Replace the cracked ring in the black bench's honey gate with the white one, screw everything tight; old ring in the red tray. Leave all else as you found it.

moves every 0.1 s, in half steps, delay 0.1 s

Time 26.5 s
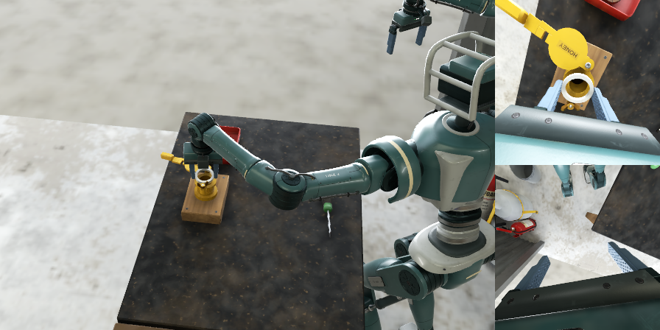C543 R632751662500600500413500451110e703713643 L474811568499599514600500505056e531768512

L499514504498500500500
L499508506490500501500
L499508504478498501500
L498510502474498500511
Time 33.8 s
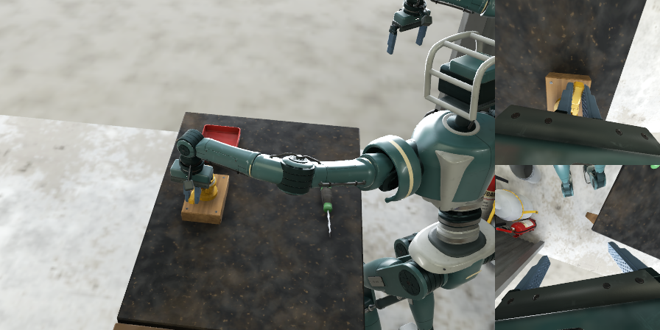C543 R632751662500600500413500451110e703713643 L468812545498600499402499522017e536752511

L522514499507480497500
hold
L504514503
hold
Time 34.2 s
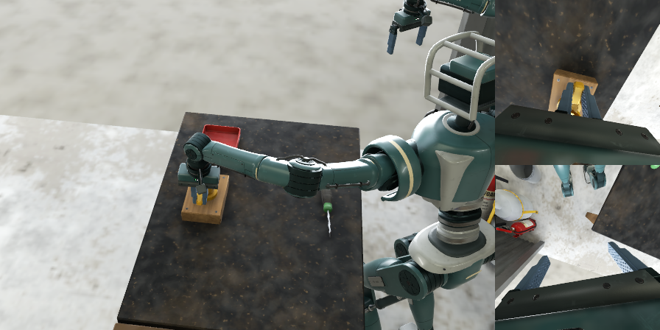C543 R632751662500600500413500451110e703713643 L472812544499600502400498509017e539750507

L504514503503496496513
hold
hold
hold
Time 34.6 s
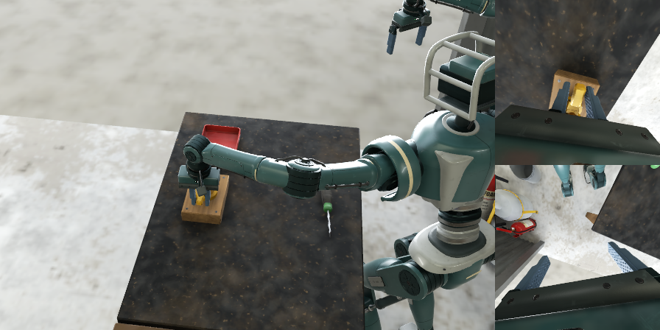C543 R632751662500600500413500451110e703713643 L473814544500600503400500508030e539751507

L500494500
L500474500
L500450502500506500500
L500440512500534502500
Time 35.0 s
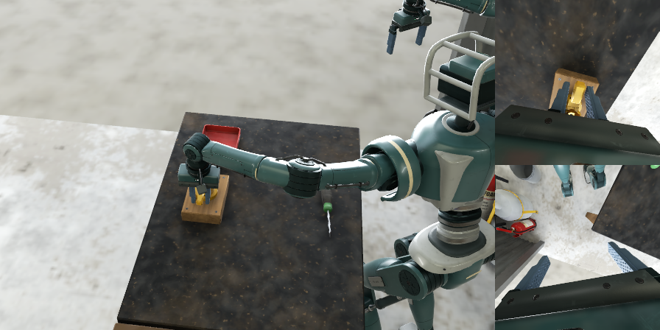C543 R632751662500600500413500451110e703713643 L473811544500600504400500508030e539750507

L500450524498566502497
L499472532498588502500
L499490536498596502500
L501500536497598504500
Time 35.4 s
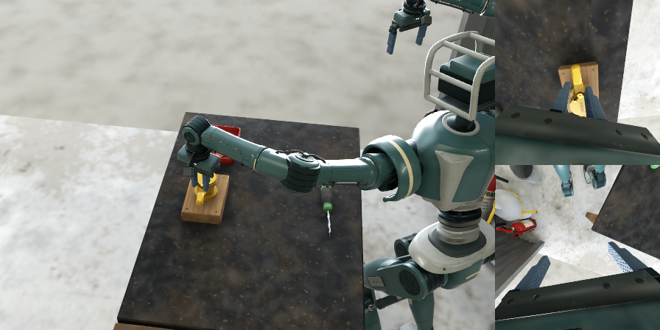C543 R632751662500600500413500451110e703713643 L473802549501600502412500547027e538749510

L501504536497598504500
L501518533499588504500
L500532528500576502500
L499540518500546502500
